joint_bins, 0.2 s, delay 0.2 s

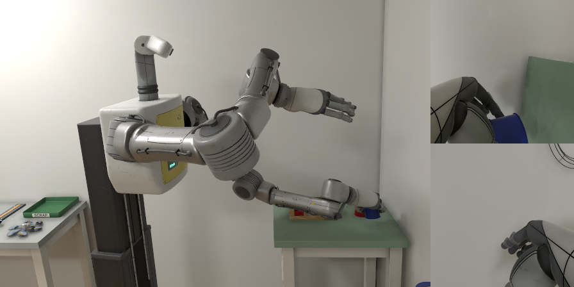R joints 82 53 -44 122 -135 81 -44, 611 -5 544, 46 76 -46, 86 -51 1, 104, tips 9 -10 133, 25 112 135, 7 113 135, -11 113 131. L joints 28 17 -20 65 -35 -53 20, 770 383 66, 21 72 -66, -98 14 -16, 34, tips 13 -14 134, 16 -82 135, 7 -47 74, -11 -44 66. Torso joints 831. Base. Camera 606 -1111 732, -28 93 -24, 96 27 -8

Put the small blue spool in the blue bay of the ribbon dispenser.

128 128 128 128 128 128 128 255 128 128 128 128 128 128 128 128 128 128 128 128 121 125 138 141 123 122 145 48 127 128 128 128 128 128 128 128 126 128 128 127 128 128 128 128
